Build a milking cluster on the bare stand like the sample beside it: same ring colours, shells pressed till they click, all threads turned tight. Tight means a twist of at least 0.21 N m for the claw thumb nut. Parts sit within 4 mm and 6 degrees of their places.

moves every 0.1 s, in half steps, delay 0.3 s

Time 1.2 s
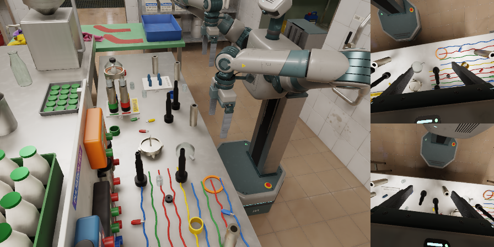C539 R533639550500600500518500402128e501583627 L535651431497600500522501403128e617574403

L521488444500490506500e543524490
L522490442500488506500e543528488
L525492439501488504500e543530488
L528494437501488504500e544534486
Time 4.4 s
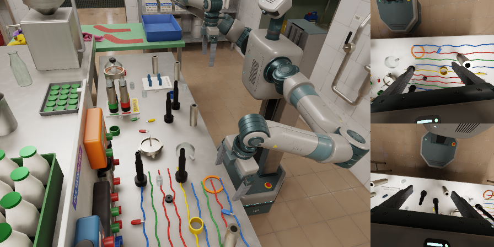C539 R533639550500600500518500402128e501583628 L538671383490598515532517407128e623631386

L471480499491510495500e449488501
L473478498491510495500e455486503
L475476499491508495500e457482504
L478476497491506495500e463484503
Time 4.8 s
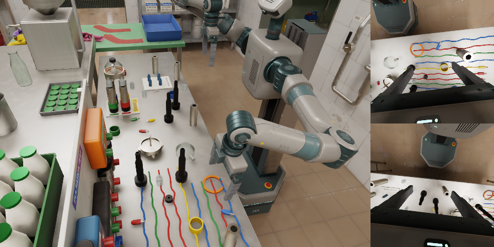C539 R533639550500600500518500402128e501583628 L532670383494599512526513404128e615630386

L480474498490506497500e463480503
L482474497490506497500e465480504
L486474498492506498500e472482504
L489476496492504498500e472480504
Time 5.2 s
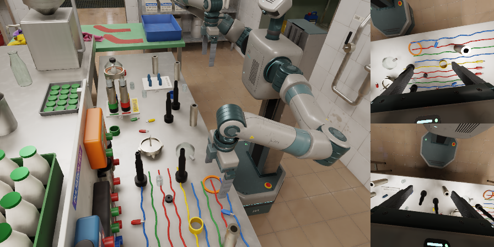C539 R533639550500600500518500402128e501583628 L528666382497600508522508403128e609627386

L490476497494504498500
L490480497494502498500
L494482500494502498500
L496486501
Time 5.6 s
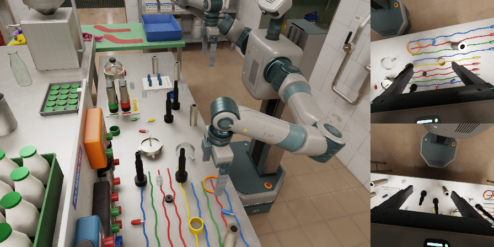C539 R533639550500600500518500402128e501583628 L525662381499600503519503402128e605624387

L498488501
L498490499498500499500
hold
hold
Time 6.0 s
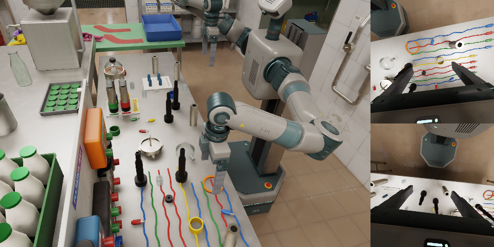C539 R533639550500600500518500402128e501583628 L524660381500600501518501402128e603623387

hold
hold
hold
hold
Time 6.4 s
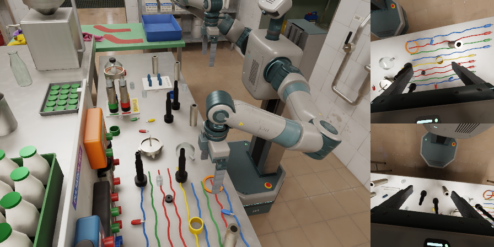C539 R533639550500600500518500402128e501583628 L523660381500600500519500402128e602623387

L505496506
L505494506
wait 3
R489508496500506500460
R474518488500514500460
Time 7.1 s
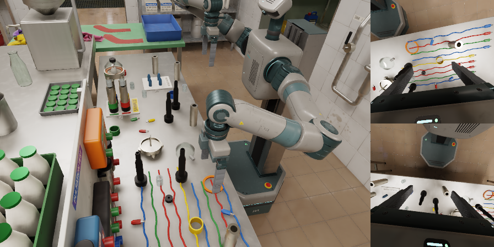C539 R533639550500600500518500402128e501583628 L524659381500600500519500402128e603623387

R447536475500526500460
R422552461500536500464e480534483
R396568449499548502500e476542476
R380578440499556502500e473548465
R369584437499560502500e473552458
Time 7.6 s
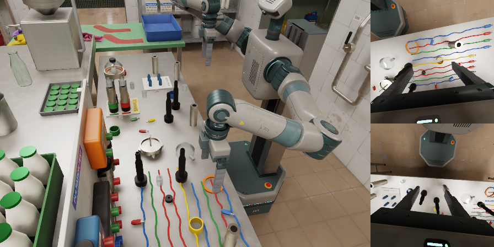C539 R528642547501600500510500400069e499587626 L524659381500600500519500402128e603623387

R367584436499560502500
R372582440499558504500
R383574443499554504500
R401564453499546504500
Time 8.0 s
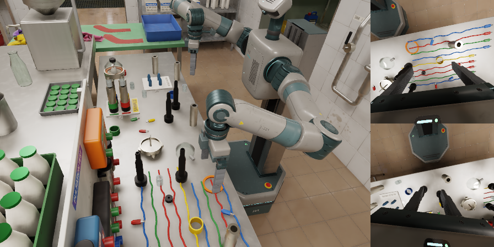C539 R506656536501600501476501403056e495594620 L524659381500600500519500402128e603623387

R420552461497538503500
R442538472497528503500
R458524481498520501500
R478512491
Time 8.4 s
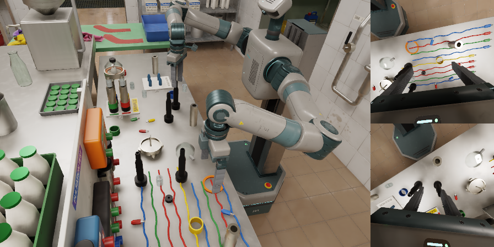C539 R489668528501600501451501413056e492602613 L524659381500600500519500402128e603623387

hold
R498500499499502502500
hold
hold
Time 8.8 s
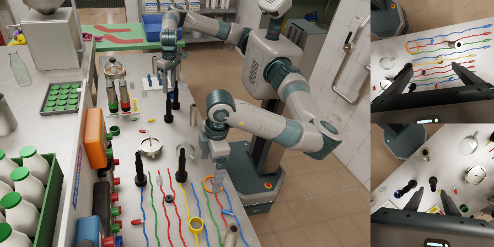C539 R484671525501600500444500417056e491604610 L524659381500600500519500402128e603623387

hold
hold
hold
R503496503
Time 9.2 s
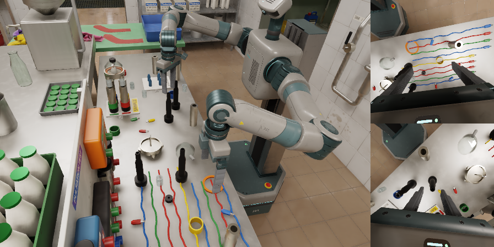C539 R484671525500600500443500418056e491604610 L524659381500600500519500402128e603623387

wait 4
R501514502
R501534502
R501566502e491534495
R501588502
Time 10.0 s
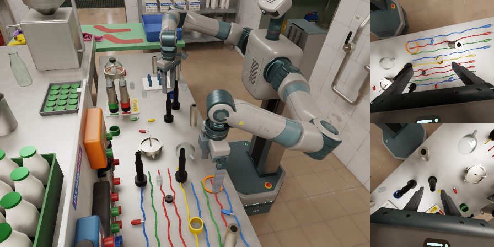C539 R484671525500600500443500418056e491604610 L524659381500600500519500402128e603623387

R503598505
R503596503
R503584503
R503568503
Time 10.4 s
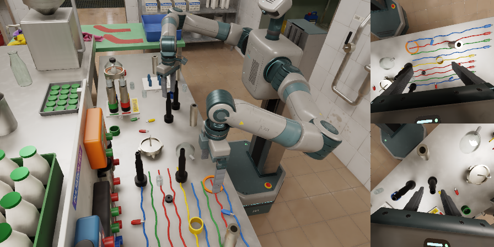C539 R484683525500600500443500418056e490610610 L524659381500600500519500402128e603623387

R501552502
R501534502
R501520502
R502508501500500500466
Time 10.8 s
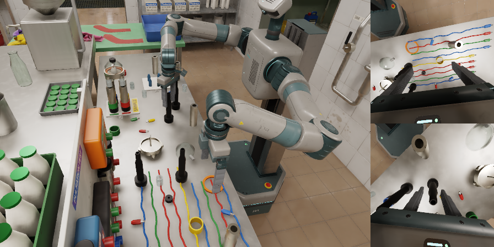C539 R484695525500600500443500418056e489617610 L524659381500600500519500402128e603623387

hold
hold
hold
R501496502
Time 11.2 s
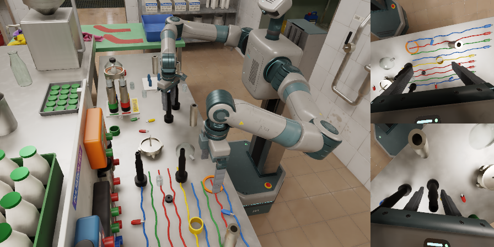C539 R484698525500600500443500418029e488619610 L524659381500600500519500402128e603623387

R501482502500500500493
R501464504
R499434510500500500504
R494412525
R481412563e510450555
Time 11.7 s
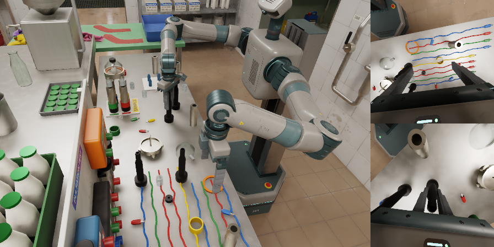C539 R484697525500600500443500418029e489618610 L524659381500600500519500402128e603623387

R464430604e512462596
R452452638e516480624
R447468653e521494636
R446476657500500500500e526502633 L501498504
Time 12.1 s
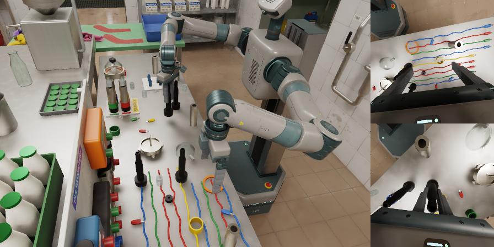C539 R481684533500600500443500418029e490611618 L524660381500600500519500402128e603623387

R445478659e532504629
R445480659e537506624
R445480659e540508615
R444482661e544506608
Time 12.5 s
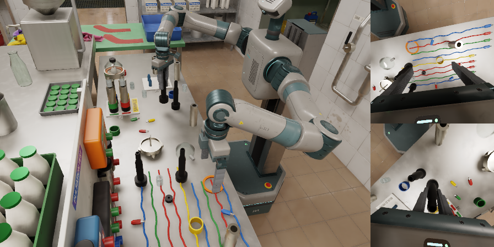C539 R473680554500600499443500418029e494610640 L524659381500600500519500402128e603623387

R445482659
R444480661
R445480659
R446480655
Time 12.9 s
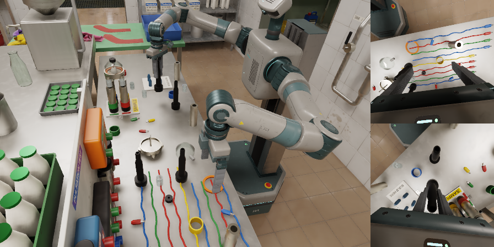C539 R463677582500600499443500418029e501611659 L524660381500600500519500402128e603623387

R449482647
R452482636e535504550
R458486623e529502540
R463494608e522502530
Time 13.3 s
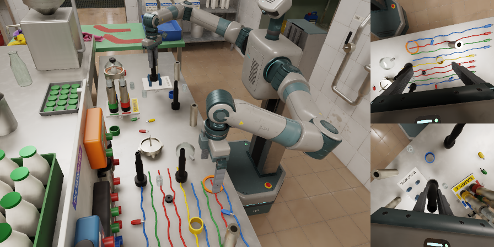C539 R455674604500600499443500418029e509613672 L524659381500600500519500402128e603623387

R470506591
R478522566
R487534544
R495534524
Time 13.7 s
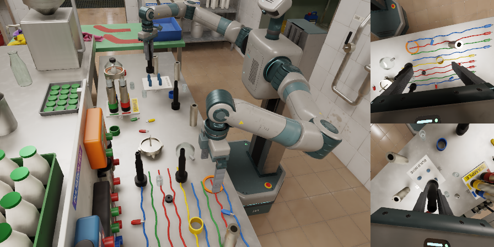C539 R448673623500600499443500418029e513614678 L524659381500600500519500402128e603623387

R499528510
hold
hold
hold
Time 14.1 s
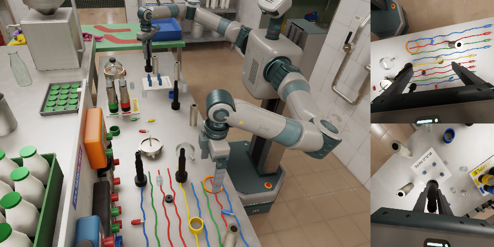C539 R445678630500600500443500418029e514616680 L524659381500600500519500402128e603623387

hold
R500510500
R500520500
R500532500
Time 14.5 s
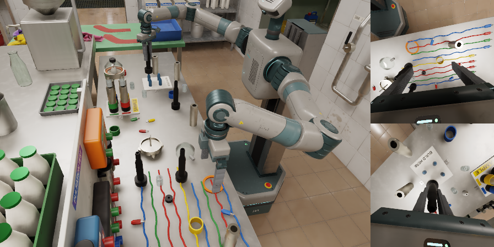C539 R445679630500600500443500418029e514617680 L524659381500600500519500402128e603623387

R500538500
R502548501
R503554503
R501552502
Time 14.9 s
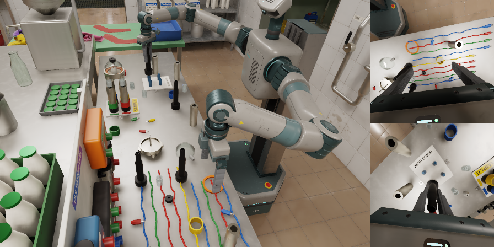C539 R445684630500600500443500418029e514619680 L524659381500600500519500402128e603623387

R501546502
R502536501
R502526501
hold
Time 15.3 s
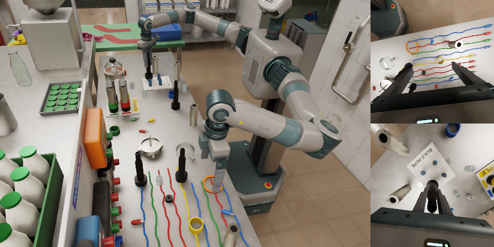C539 R445693630500600500443500418029e514623681 L524659381500600500519500402128e603623387

hold
hold
hold
R502498501500500500512
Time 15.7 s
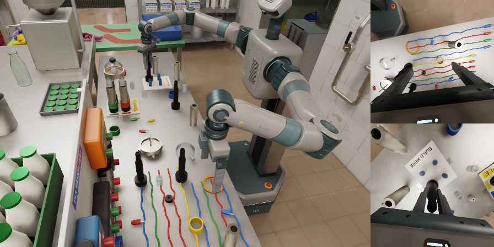C539 R445695630500600500443500418029e514624681 L524659381500600500519500402128e603623387

R502494501
R502482501
R501462502
R501430502e500464494
R504398501
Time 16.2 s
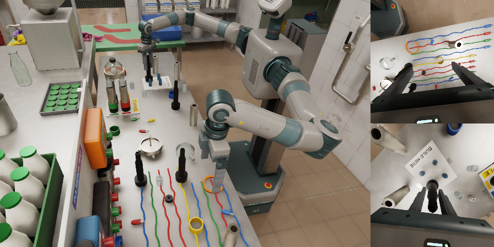C539 R445694630500600500443500418041e514624681 L524659381500600500519500402128e603623387

R505366497
R510348488
R530364457
R553396422500500500515
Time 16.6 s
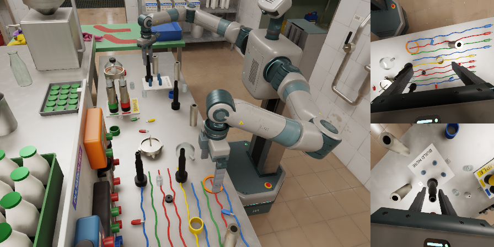C539 R445678630500600500443500418041e514617680 L524659381500600500519500402128e603623387

R576444389
R588482370e481476467
R595506362e473482458
R596518358e467484450
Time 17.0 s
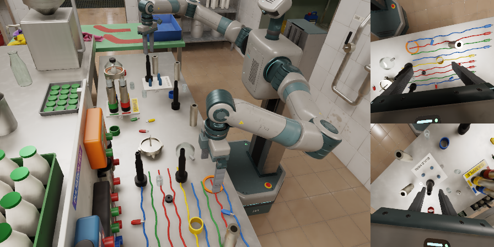C539 R453662617500600500443500418056e513610677 L524659381500600500519500402128e603623387

R596522356e462486440
R598524357e457486428
R599524355e456484419
R598524357
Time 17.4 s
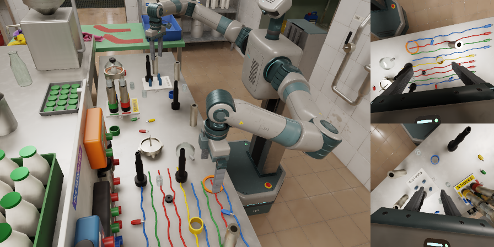C539 R468665595499600501443500418056e509606670 L524659381500600500519500402128e603623387

R592522365
R584518377
R571516398 L501496502
R559512418
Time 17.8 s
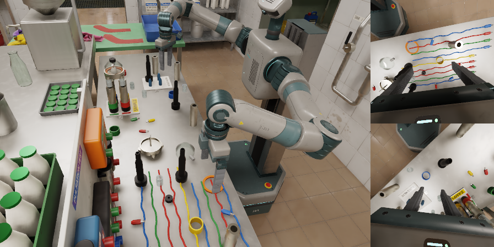C539 R482668572499600501443500418056e502603657 L524660381500600500519500402128e603623387

R543508440
R530506457e488494459
R518502476
hold
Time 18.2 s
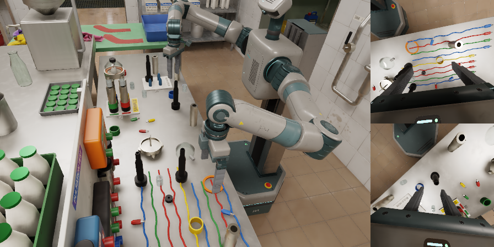C539 R491671559500600501443500418056e497602644 L524660381500600500519500402128e603623387

hold
hold
hold
R501516502
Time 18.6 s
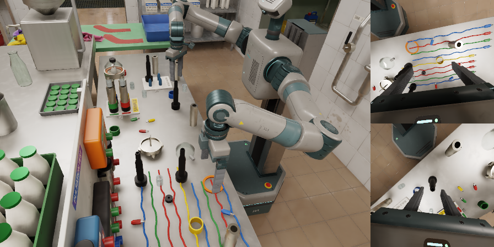C539 R493671556500600500443500418056e497601642 L524659381500600500519500402128e603623387

R502534501
R501566502
R501588502
R501598502
R502596501e486554491
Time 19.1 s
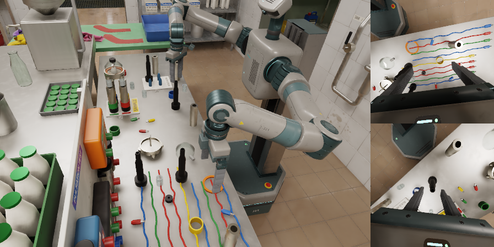C539 R493675556500600500443500418056e496604641 L524659381500600500519500402128e603623387

R504584501
R504568501
R503550503
R501534502
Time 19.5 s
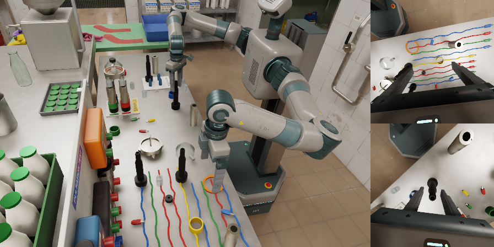C539 R493692556500600500443500418056e494613641 L524660381500600500519500402128e603623387

R501520502
R501510502500500500466
hold
hold
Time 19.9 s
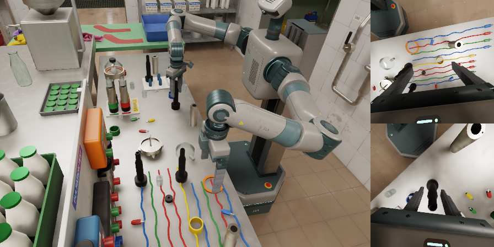C539 R493698556500600500443500418056e493617640 L524659381500600500519500402128e603623387

hold
R501496502
R501482502
R501464502499500502504
R497432510
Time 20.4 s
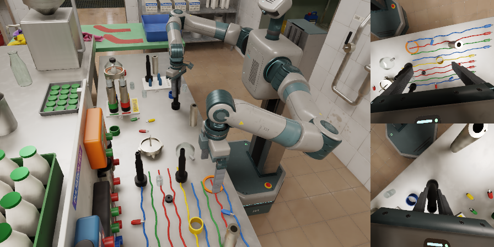C539 R493698556500600500443500418029e493617640 L524659381500600500519500402128e603623387

R487410521
R461410553e525458549
R436426587e533474577
R414446616e540488594
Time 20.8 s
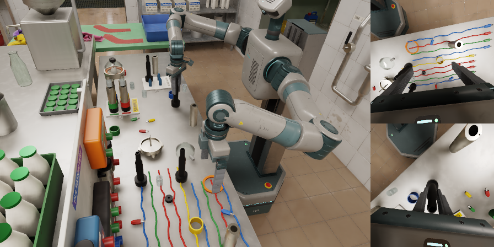C539 R492690557499600500443500418029e494613642 L524660381500600500519500402128e603623387

R404460630e542498594
R400466635500500500500
R400470635
R403472631
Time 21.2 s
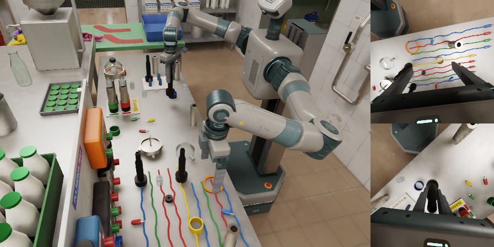C539 R480680572500600500443500418029e500610656 L524659381500600500519500402128e603623387

R407474626
R414474618e524504539
R421478608e518502529
R431488594e511504518
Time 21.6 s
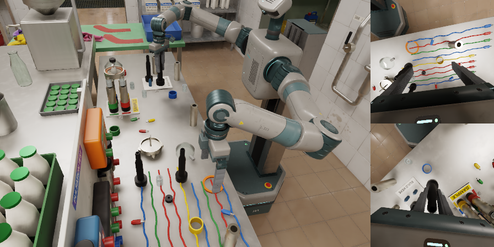C539 R462675595500600499443499418029e506611668 L524659381500600500519500402128e603623387

R442500579e507508512
R459516559
R474530538
R487534521
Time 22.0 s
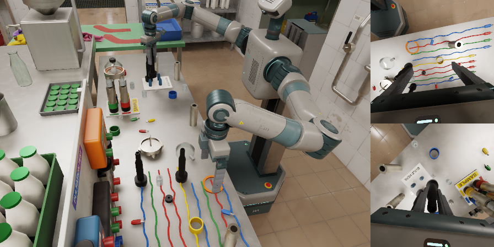C539 R451674610500600499443500418029e509612672 L524659381500600500519500402128e603623387

R495528511
R499516504
hold
R504502501
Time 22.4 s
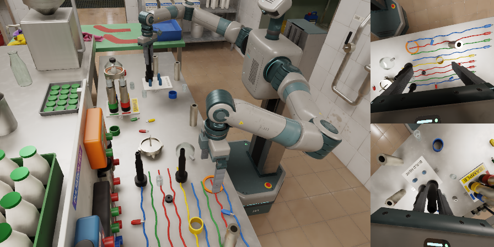C539 R449678613500600500443500418029e510615674 L524659381500600500519500402128e603623387

hold
hold
hold
R504506501
R504516499
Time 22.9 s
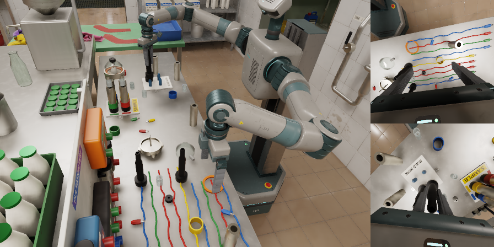C539 R449679614500600500443500418029e510615674 L524659381500600500519500402128e603623387

R504528499
R502538499
R502548501
R502554501
R503554503
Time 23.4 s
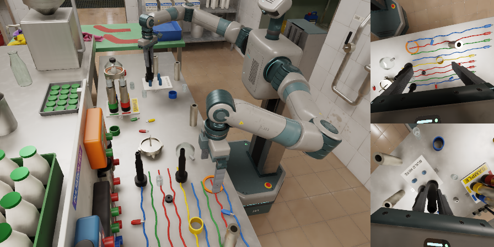C539 R449683613500600500443500418029e509617674 L524659381500600500519500402128e603623387

R502546501
R501536502
R502526501
hold
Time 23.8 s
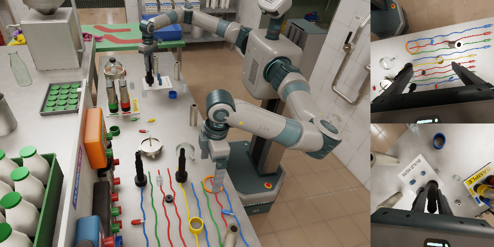C539 R449692613500600500443500418029e509621674 L524659381500600500519500402128e603623387

hold
hold
hold
R501498502500500500512
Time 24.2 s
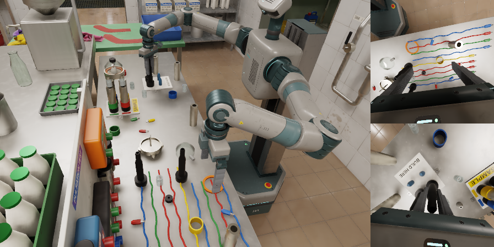C539 R449695613500600500443500418029e509623674 L524659381500600500519500402128e603623387

R501494502 L502498501500500500460
R501480502e496486493 L509506492500494500460
R502460501 L517516478500484500460
R502426501 L530532457500468500480
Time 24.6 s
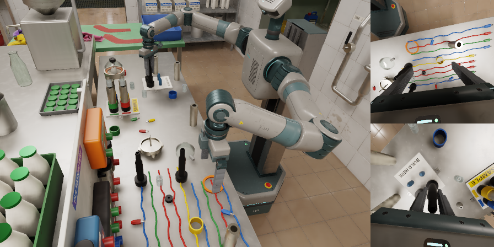C539 R449695613500600500443500418041e509623674 L524659381500600500519500402098e603623387

R504392501 L543548436500454500500
R506358495 L557564415500438500500
R513344485500498500500 L565576403498428499500
R538368451500492500500e494438471 L566576401498428499500
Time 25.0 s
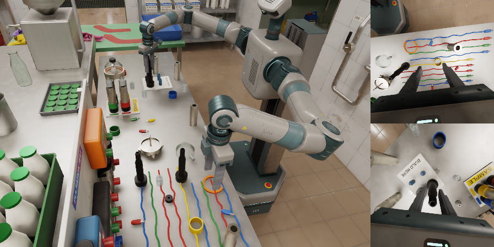C539 R449686613500600500443500418041e509618674 L527664376500600500532500405067e607625387

R566408416501486498527e488446463 L562572406498432499500
R588460385501480498500e482460457 L552560420498442501500
R599496367501478498500 L543548436498452501500
R603518362500478500500 L532534456498466501500
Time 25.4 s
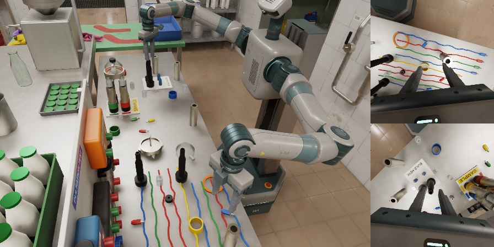C539 R453665607499600500446500416058e509608671 L537676360501600501565500424067e615629386

R608526359498478499500 L524522470498476499500
R608528359498476499500 L514510483
R608528358499476498500e456492405 L507504492500494500500
R607528357499476498500e456490392
